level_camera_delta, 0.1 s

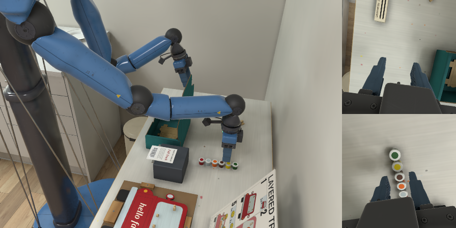R 209 787 831, 0 100 0, -19 0 -98, 37. L 76 710 1249, 30 95 -8, -26 0 -97, 48. Base. Camera 853, 0 59 81, 100 0 0

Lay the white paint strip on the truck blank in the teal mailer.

R499526500 L500500500 B500500500
